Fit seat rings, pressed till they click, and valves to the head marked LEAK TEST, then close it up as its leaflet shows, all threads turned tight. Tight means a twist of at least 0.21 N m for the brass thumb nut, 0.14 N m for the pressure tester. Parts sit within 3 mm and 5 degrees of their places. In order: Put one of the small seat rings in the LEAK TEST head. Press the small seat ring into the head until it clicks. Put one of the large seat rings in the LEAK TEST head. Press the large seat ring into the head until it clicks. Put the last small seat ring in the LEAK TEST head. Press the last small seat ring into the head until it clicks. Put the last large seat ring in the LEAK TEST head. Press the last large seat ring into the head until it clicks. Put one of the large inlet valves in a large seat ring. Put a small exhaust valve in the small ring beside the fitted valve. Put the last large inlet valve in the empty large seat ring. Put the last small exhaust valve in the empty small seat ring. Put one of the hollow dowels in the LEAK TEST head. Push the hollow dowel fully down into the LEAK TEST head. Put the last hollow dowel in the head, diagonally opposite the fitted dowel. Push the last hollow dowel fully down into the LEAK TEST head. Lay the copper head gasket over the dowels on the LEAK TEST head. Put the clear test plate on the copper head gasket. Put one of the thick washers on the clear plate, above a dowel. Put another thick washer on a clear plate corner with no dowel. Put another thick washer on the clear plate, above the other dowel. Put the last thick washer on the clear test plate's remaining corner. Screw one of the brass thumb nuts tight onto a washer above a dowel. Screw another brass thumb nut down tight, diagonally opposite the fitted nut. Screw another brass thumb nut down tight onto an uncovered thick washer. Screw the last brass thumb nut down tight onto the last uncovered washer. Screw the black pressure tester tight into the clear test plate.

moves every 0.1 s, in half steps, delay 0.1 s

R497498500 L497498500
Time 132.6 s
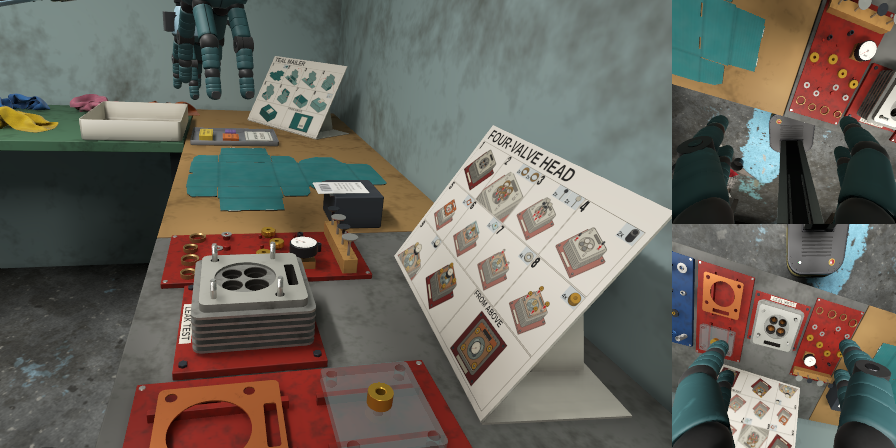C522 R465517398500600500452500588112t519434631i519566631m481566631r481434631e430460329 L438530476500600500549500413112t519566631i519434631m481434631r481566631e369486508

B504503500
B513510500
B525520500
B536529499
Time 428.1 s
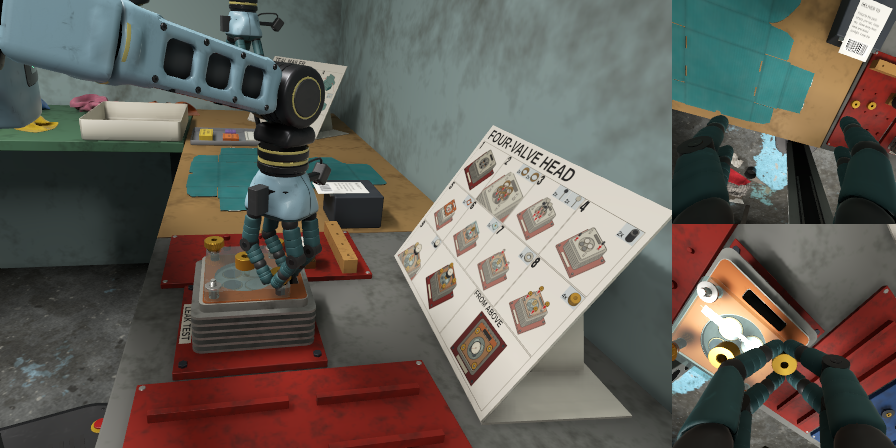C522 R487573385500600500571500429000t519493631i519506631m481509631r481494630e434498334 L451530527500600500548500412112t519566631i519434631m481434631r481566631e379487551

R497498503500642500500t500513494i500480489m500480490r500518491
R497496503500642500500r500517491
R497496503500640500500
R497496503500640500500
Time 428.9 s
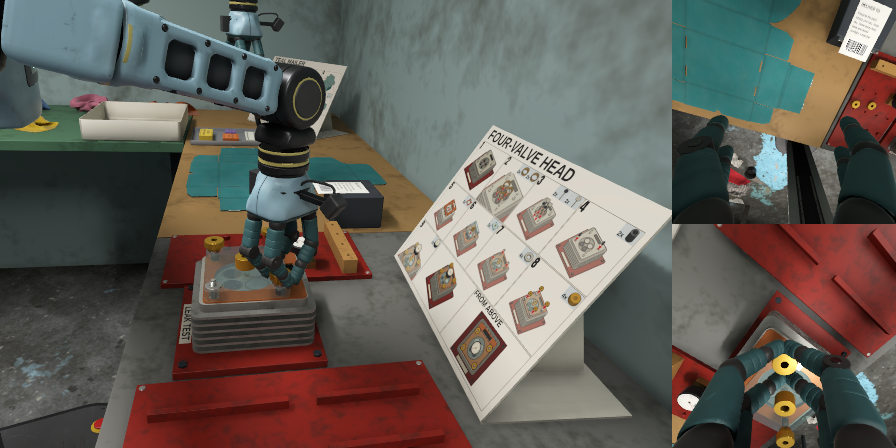C522 R487573386500600500422500437000t519495630i519505631m481507630r481496630e434498334 L451530527500600500548500412112t519566631i519434631m481434631r481566631e379487551

R497498503500642500500
R497498503500640500500
R497496503500640500500
R497496503500640500500
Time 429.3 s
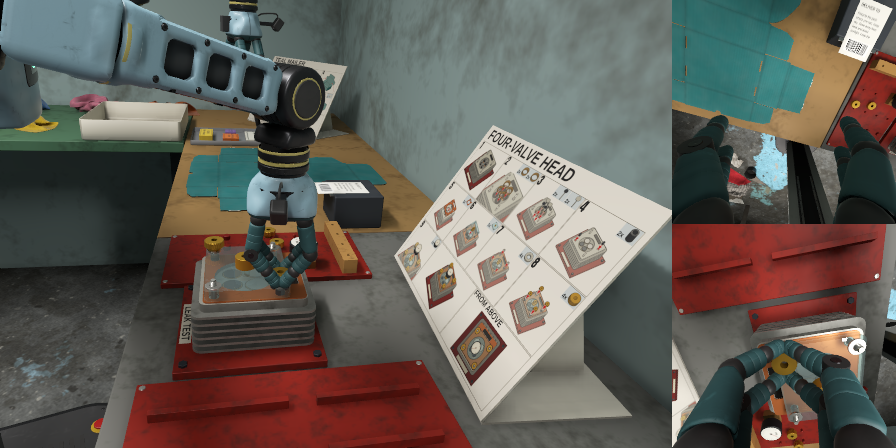C522 R487573385500600500401500515000t519494630i519505631m481507630r481496630e434498334 L451530527500600500548500412112t519566631i519434631m481434631r481566631e379487551

R497496503500642500500
R497498503500642500500
R497498503500642500500
R497498503500642500500
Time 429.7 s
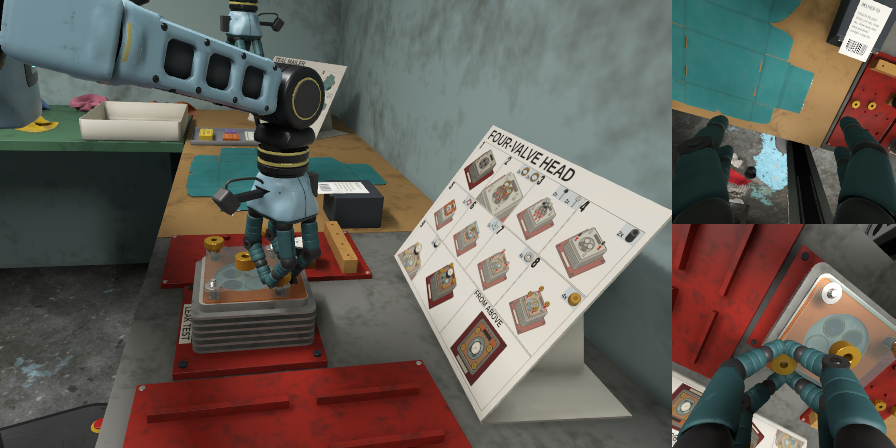C522 R487573385500600500445500583000t519494630i519505631m481507630r481496630e434498334 L451530527500600500548500412112t519566631i519434631m481434631r481566631e379487551

R497496503500642500500
R497496503500638500500i500482490
R497496503500624500500
R497498503501602499500
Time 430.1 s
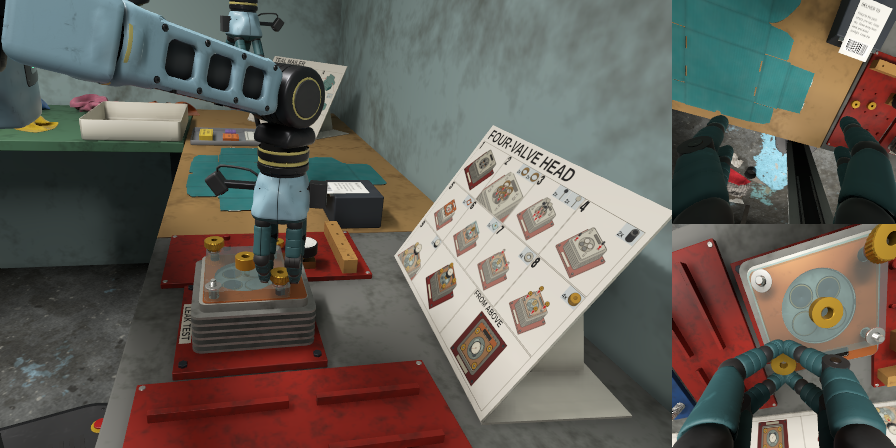C522 R487573385500600500522500598000t519494631i519505631m481507630r481496630e434498334 L451530527500600500548500412112t519566631i519434631m481434631r481566631e379487551

R497498503501566499500
hold
Rt499511495i500484492m500483492r500514493
R496496501500502500500t499512494i500482490m500481490r500515491
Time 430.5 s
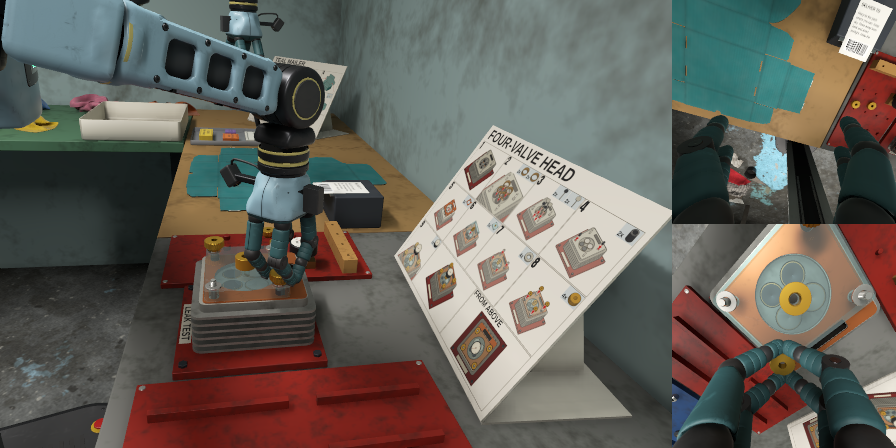C522 R487573386500600500549500587000t519494631i519505631m481507631r481496630e434498334 L451530527500600500548500413112t519566631i519434631m481434631r481566631e379487551

hold
Rr500516491
Rm500482490r500515491
R496498501500490500500t500505496i500490494m500489494r500507495
R496498501500478500500t500492500i500506499m500504499r500493500
R496498501500448500500t500484500i500517500m500515500r500482501
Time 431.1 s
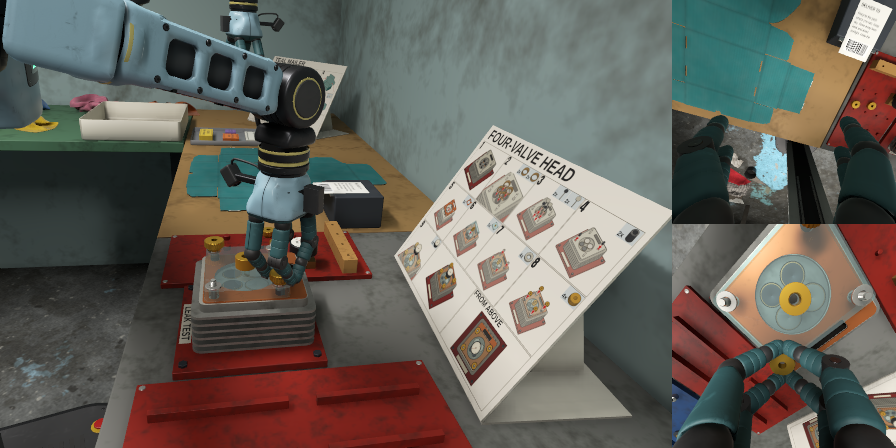C522 R487573386500600500545500590000t519493630i519505630m481507630r481495629e434498334 L451530527500600500548500412112t519566631i519434631m481434631r481566631e379487551

R496496498500422500500t499484501i500518501m500516501r500481502
R496496498500402500500t499487501i500516501r500480502
R497498500499396499500t500495501i500508501r500489501
R503498503499394499500i500503500r500497500
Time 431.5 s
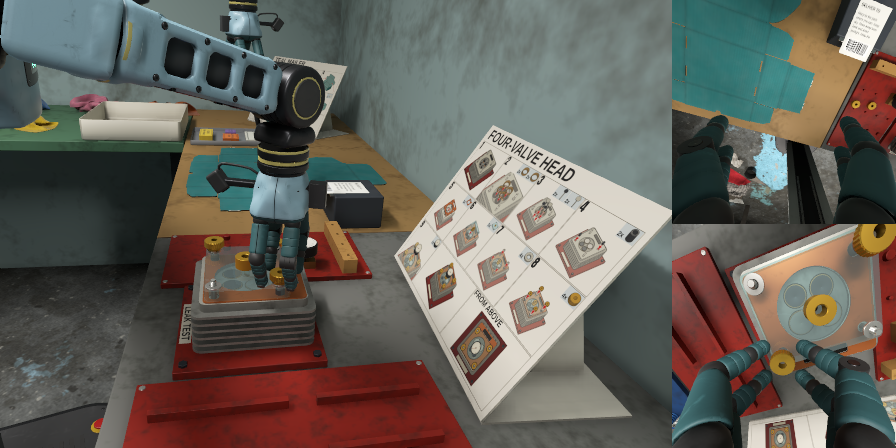C522 R487573386500600500496500600030t518477631i519523631m481522631r481475631e434498334 L450530527500600500548500412112t519566631i519434631m481434631r481566631e379487551

R507500507500394500500r500501500
R510498513500394500500r500502500
R509498519500396500500r500502500
R505498520499396499500
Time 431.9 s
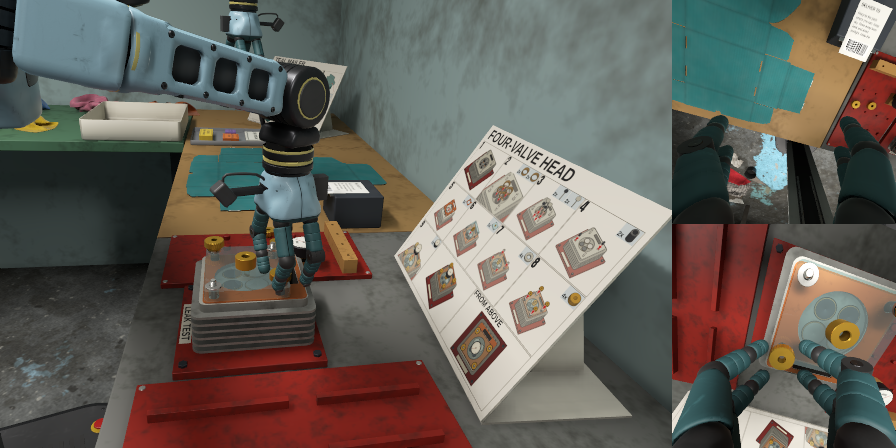C522 R489573388500600500438500578030t519477631i519523631m481523631r481476631e435501335 L451530527500600500548500412112t519566631i519434631m481434631r481566631e379487550

R500498520499400499500
R495498513500428500500
R496498507
hold
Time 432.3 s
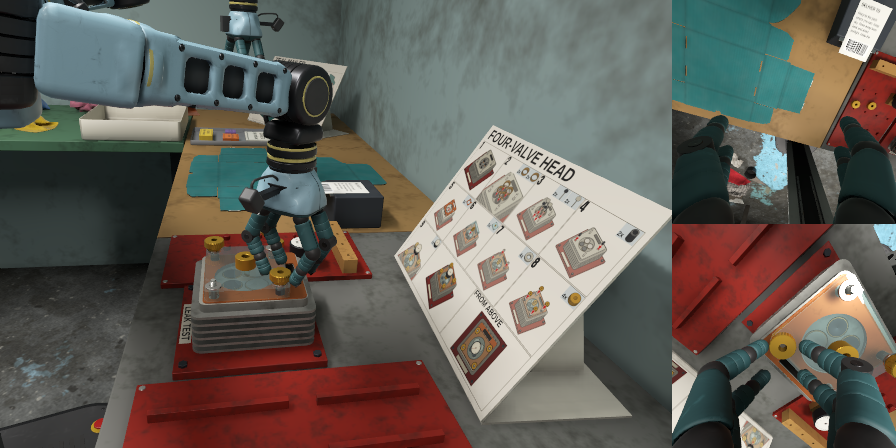C522 R489573390500600500409500542030t519477631i519523631m481523631r481477631e437504336 L451530527500600500548500412112t519566631i519434631m481434631r481566631e379487551

hold
hold
Rt500506500i500495500m500495500r500505500
hold
Rt500506500m500495500r500505500
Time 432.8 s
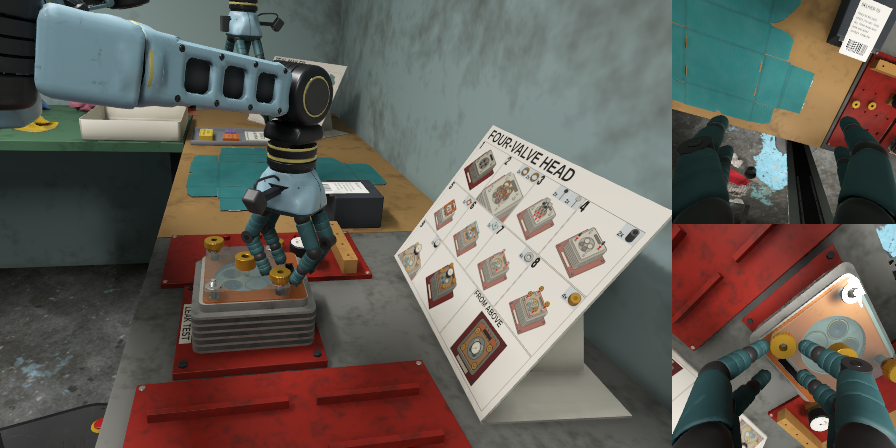C522 R489573390500600500409500542024t519480632i519520631m481520631r481480631e437504336 L451530527500600500548500412112t519566631i519434631m481434631r481566631e379487551

Rt500501499i500495500m500495500r500505500
Ri500501500m500495500r500505500
Rm500495500r500505500
Ri500501500m500495500r500505500
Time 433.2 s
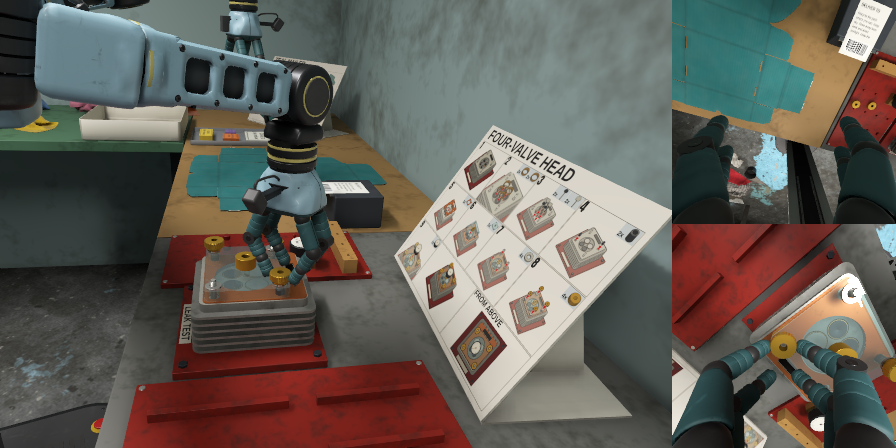C522 R489573390500600500409500542024t519479631i519520631m481515631r481485631e437504336 L451530527500600500548500412112t519566631i519434631m481434631r481566631e379487551

Rt500501500m500495500r500505500
Rm500495500r500505500
Rm500495500r500505500
Rm500495500r500505500
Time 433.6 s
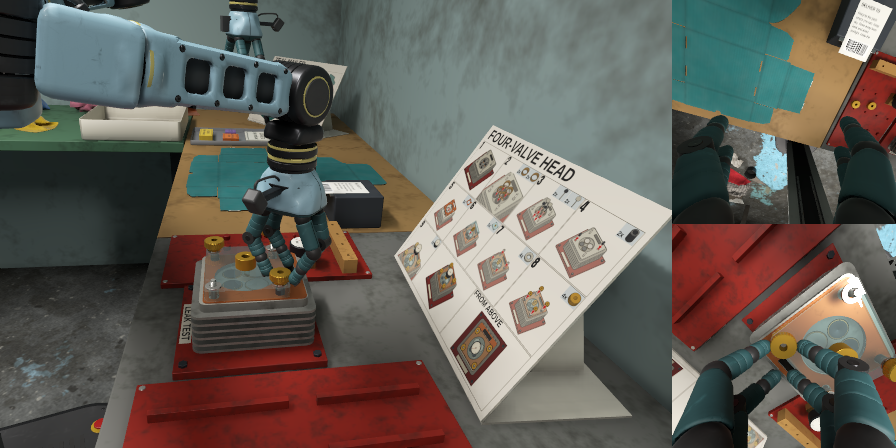C522 R489573390500600500409500542025t519479631i519521631m481509631r481490631e437504336 L451530527500600500548500412112t519566631i519434631m481434631r481566631e379487551

Rm500495500r500505500
Rt500506498i500492497m500493497r500507497
Rt500516494i500476490m500479488r500521488
Rt500526487i500463479m500467475r500533475
Rt500528486i500461476m500465472r500535472
R497498500499508499500
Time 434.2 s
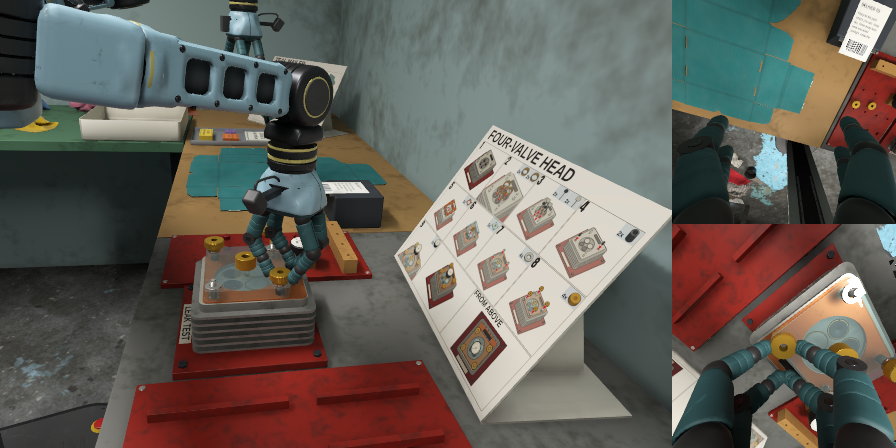C522 R489573390500600500409500542019t519482630i519518630m481505630r481495630e437504336 L451530527500600500548500412112t519566631i519434631m481434631r481566631e379487551

R500496500499522499500
R501496499500542500500
R504496496500558500500
R504496493500568500500
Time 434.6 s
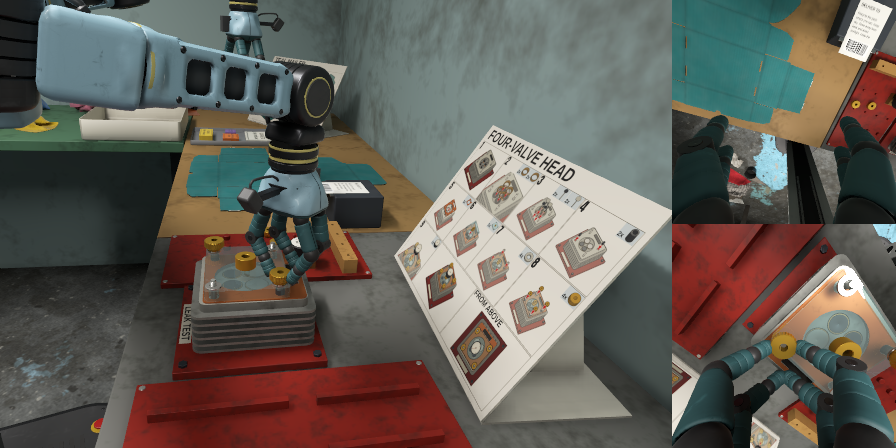C522 R490573389500600500419500559019t519482630i519517630m481505630r481495630e437505336 L451530527500600500548500412112t519566631i519434631m481434631r481566631e379487551

R504496493500572500500
R503496492500574500500
R503496492499574499500
R502496493499560499500
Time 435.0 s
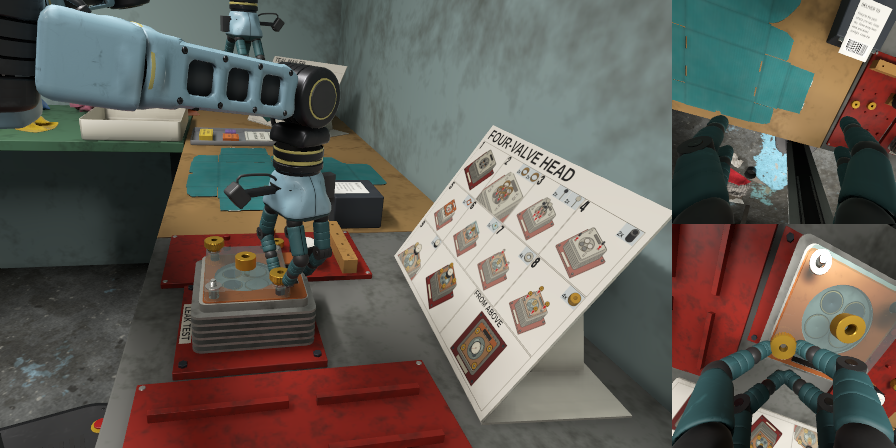C522 R491573388500600500451500587019t518482630i519517630m481505630r481495630e437504336 L451530527500600500548500412112t519566631i519434631m481434631r481566631e379487551

R499496496499538499500
hold
hold
hold
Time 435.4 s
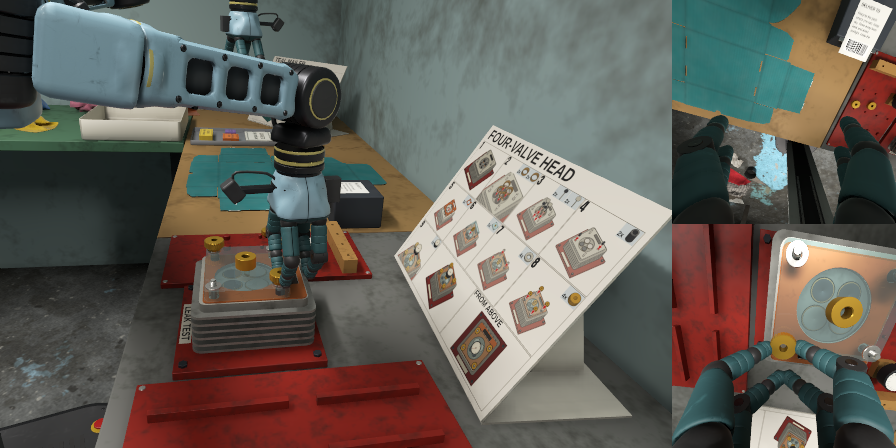C522 R492573387500600500465500594019t518482630i519517630m481505630r481495630e436504336 L451530527500600500548500412112t519566631i519434631m481434631r481566631e379487551

Rt501520491i500469484m500473481r500527481
Rt500507498i500489496m500490495r500510495
Rt500499500i500501500m500501500r500499500
Rt500497500i500503500m500503500r500497500
Rt500496500i500505500m500505500r500495500
Rt501493500i500507500m500515500r500486500
Rt501493500i500505500r500486500
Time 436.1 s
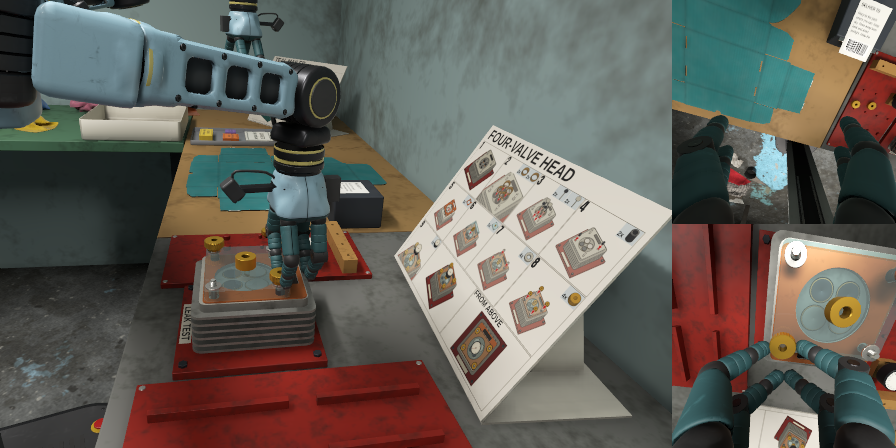C522 R492573387500600500465500594027t518478631i519521631m481509630r481491630e436504336 L451530527500600500548500412112t519566631i519434631m481434631r481566631e379487551

Rt501498500i500501500m500512500
Rt500503500r500493500
Rm500503500
hold
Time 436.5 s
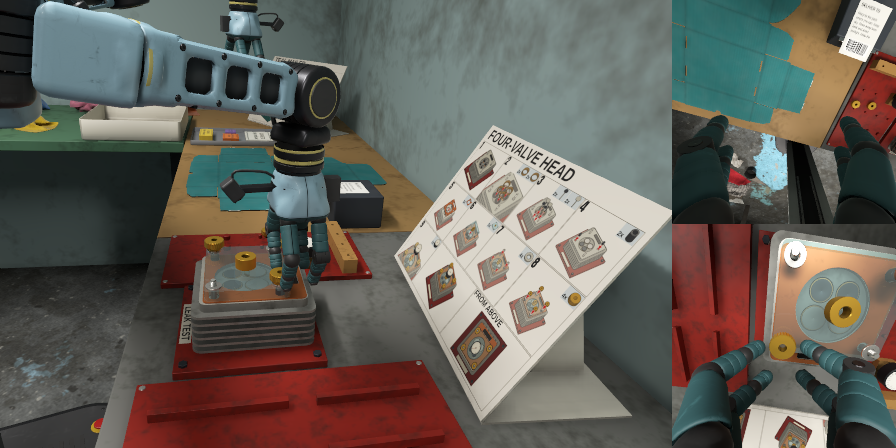C522 R492573387500600500466500594032t518475631i519524631m481522631r481478630e436504336 L451530527500600500548500412112t519566631i519434631m481434631r481566631e379487551

hold
hold
R497494500
R497488500
R497480500
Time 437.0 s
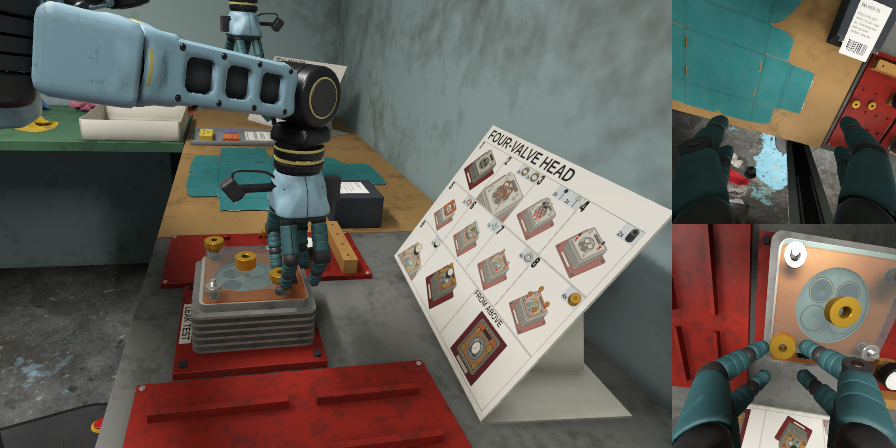C522 R492572387500600500466500594030t518477631i519523631m481522631r481477631e436504336 L451530527500600500548500412112t519566631i519434631m481434631r481566631e379487551

R496476501
R496478501
R496484501
R497490500
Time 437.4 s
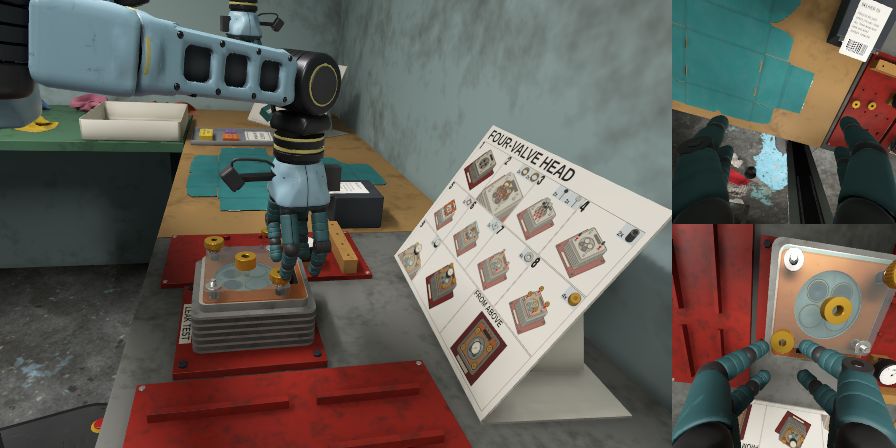C522 R491569387500600500466500594030t518477631i519523631m481522631r481477631e436503335 L451530527500600500548500412112t519566631i519434631m481434631r481566631e379487551

hold
hold
hold
R495490518500490500500t500504500i500496500m500496500r500504500
R489482541500478500500
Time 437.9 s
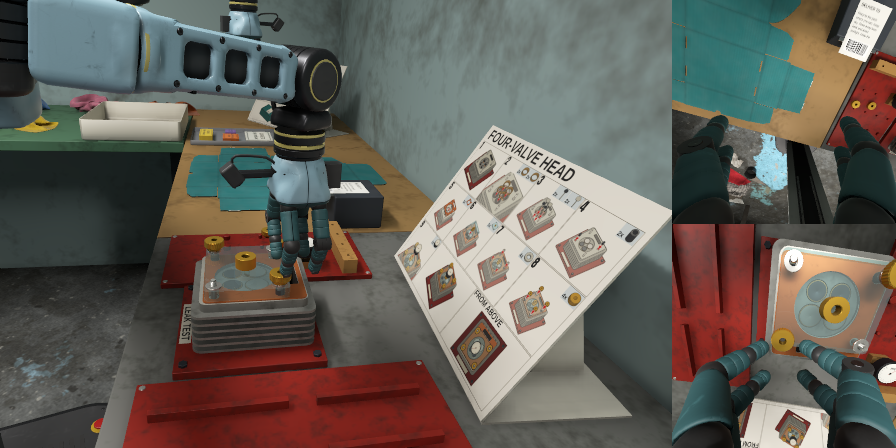C522 R491568388500600500465500594029t518477631i519523631m481522631r481477630e436503335 L451530527500600500548500412112t519566631i519434631m481434631r481566631e379487551

R483484580500456500500i500496500
R475492613500438500500t500503500i500496500m500497500r500504500e547592552
R471506641500424500500m500497500
R468514655500416500500t500505499i500492498m500492498r500508498
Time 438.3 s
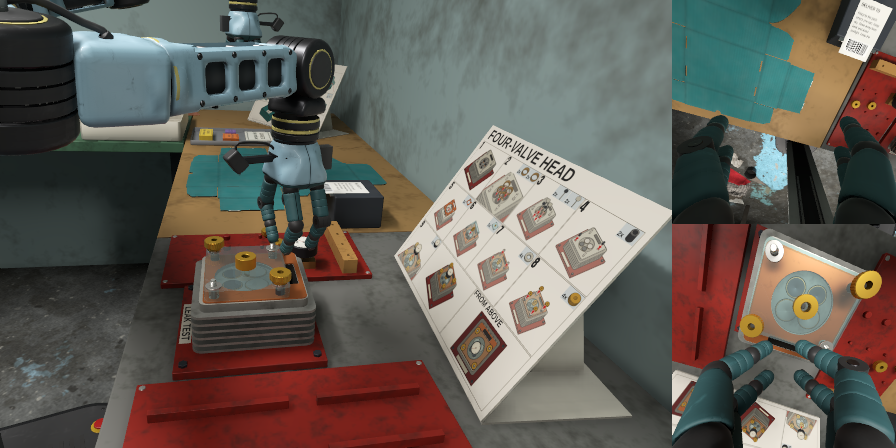C522 R488567404500600500437500578020t518482631i519518631m481518631r481482630e443516343 L451530527500600500548500412112t519566631i519434631m481434631r481566631e379487550

R467524659501414499500t500501500i500499500m500499500r500501500
R467530659501414499500t500504499i500494498m500494498r500506498
R467540656501414499500t500499501i500502501m500503501r500498501
R467548653501416499500
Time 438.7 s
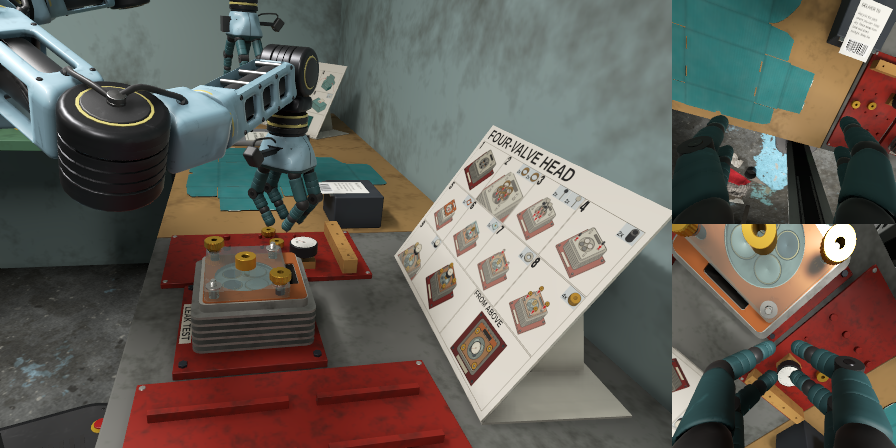C522 R483572431500600500407500537013t518485630i519514630m481513629r481486629e452531363 L451530527500600500548500412112t519566631i519434631m481434631r481566631e379487551

R469562644501422499500
R472570627501430499500m500502501r500498501
R480572591501448499500
R487566556503468500500
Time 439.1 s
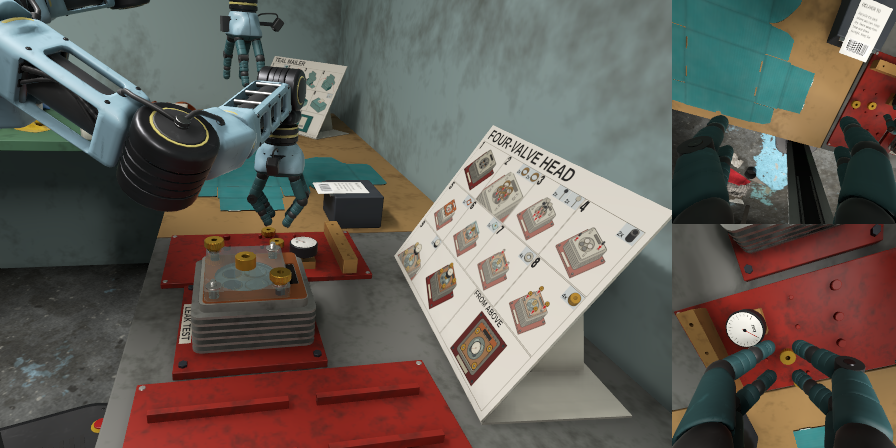C522 R479583454500600499400500495017t518483631i519516631m481517631r481483631e456537381 L451530527500600500548500412112t519566631i519434631m481434631r481566631e379487551

R492546524503486500500
hold
hold
hold
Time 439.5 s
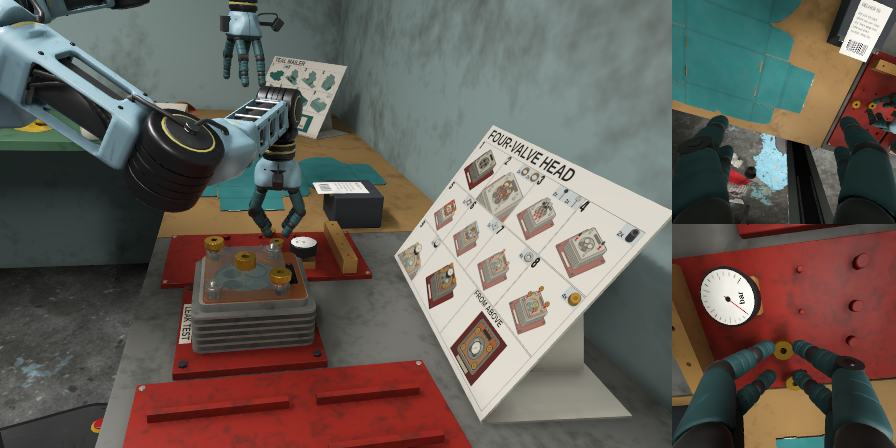C522 R478589457500600500401500488017t518483631i519516631m481517631r481483631e455539384 L450530527500600500548500412112t519566631i519434631m481434631r481566631e378487551

R499500499
R499500499500500500500
hold
R499506499
R499518499
R500526497
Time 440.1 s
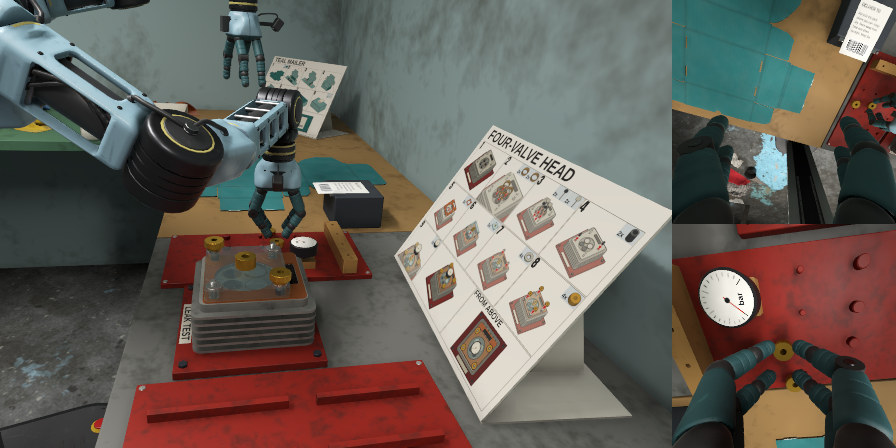C522 R478590457500600500401500489017t518483631i519516631m481517631r481483631e455539384 L450530527500600500548500412112t519566631i519434631m481434631r481566631e379487551

R501530499
R501524499
R499518499
R497510500
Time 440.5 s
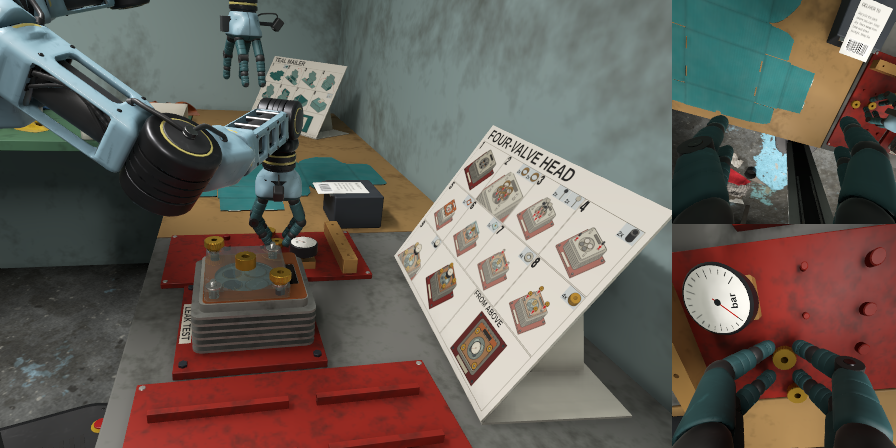C522 R479594457500600500401500488017t518483631i519516631m481517631r481483631e454540384 L451530527500600500548500412112t519566631i519434631m481434631r481566631e379487551

hold
hold
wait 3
R500498497
hold
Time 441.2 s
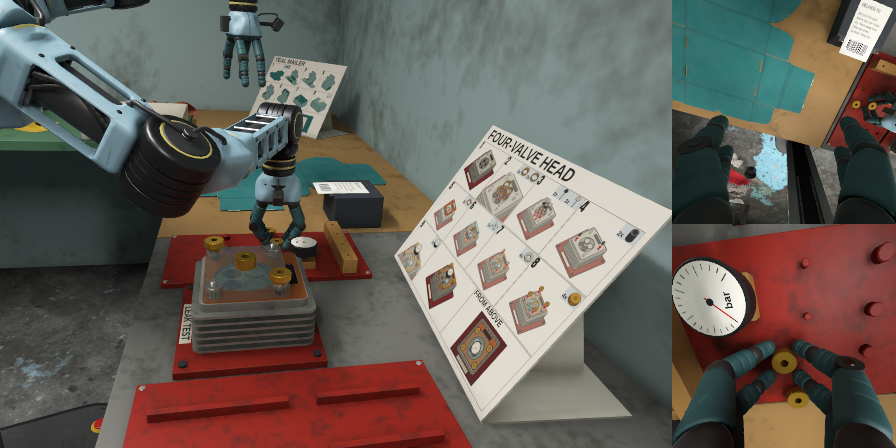C522 R478595457500600500401500489017t518483631i519516631m481517631r481483631e454540384 L450530527500600500548500412112t519566631i519434631m481434631r481566631e379487551

hold
hold
Rt500505500i500496500m500495500r500505500
hold
Rt500505500i500496500m500495500
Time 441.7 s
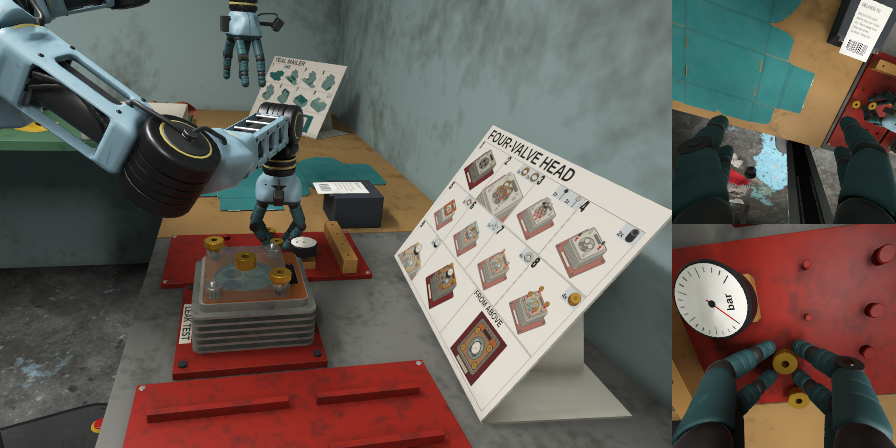C522 R479595457500600500401500489012t518487631i519514631m481514631r481486631e454540384 L450530527500600500548500412112t519566631i519434631m481434631r481566631e379487551

Rt500505500i500496500m500495500r500505500
Rt500505500i500496500m500495500r500505500
Rt500505500i500496500m500495500
Rt500505500i500496500m500495500r500505500
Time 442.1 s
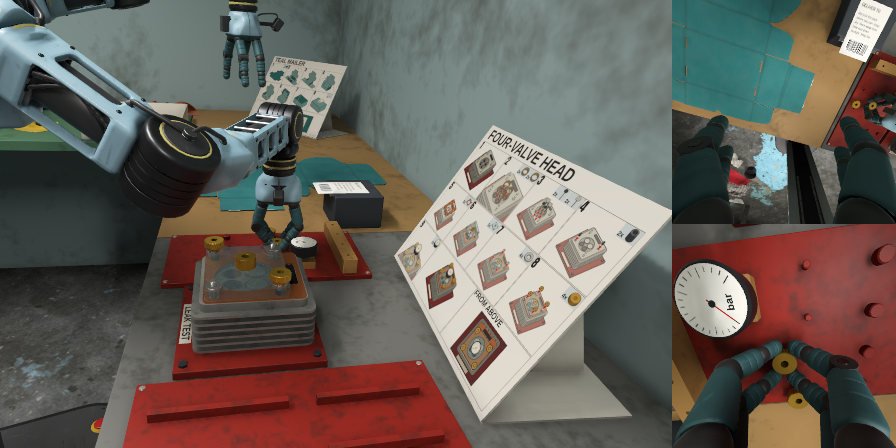C522 R479595457500600500401500489003t518492631i519511631m481510631r481490631e454540384 L450530527500600500548500412112t519566631i519434631m481434631r481566631e379487551

Rt500502499i500497499m500497499r500503499
Rt500502499i500496498m500496498r500505498
Rt500503499i500494498m500494498r500506498
Rt500504499
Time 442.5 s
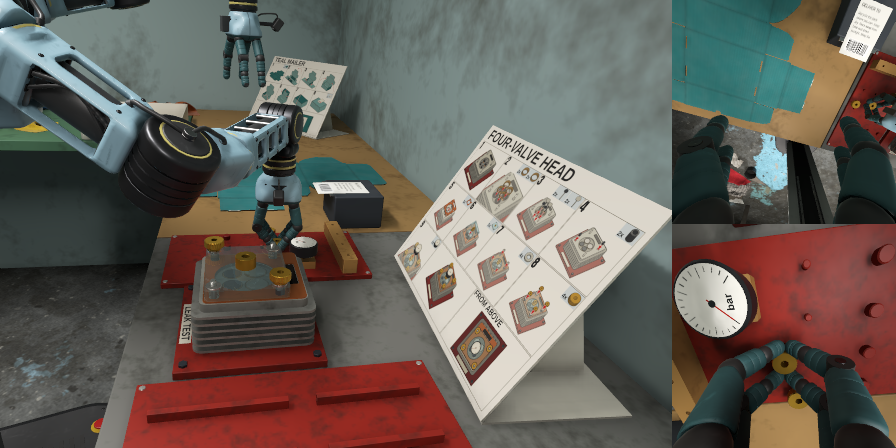C522 R479595457500600500401500489000t518494631i519508630m481507631r481493631e454540384 L451530527500600500548500412112t519566631i519434631m481434631r481566631e379487551

hold
hold
hold
R499478496500498500500
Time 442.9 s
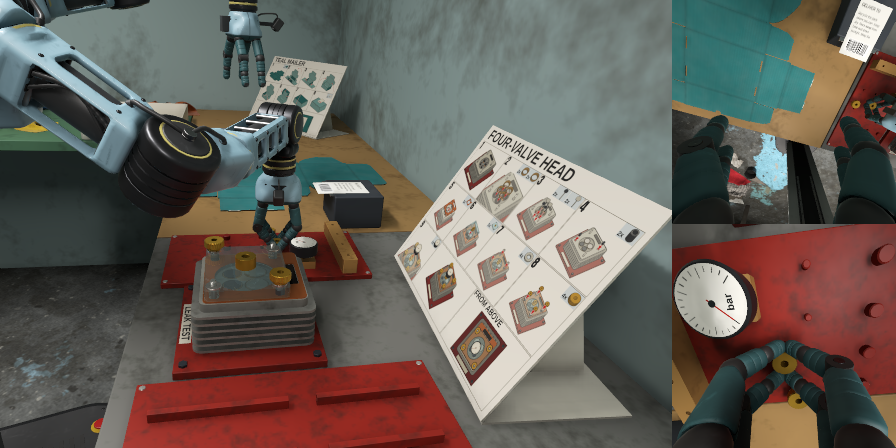C522 R479595457500600500401500489000t519494631i519508631m481507631r481494631e454540384 L450530527500600500548500412112t519566631i519434631m481434631r481566631e379487551

R497458489500490500500
R492434466500462500500
R487422440500430500500
R484422413500398500500
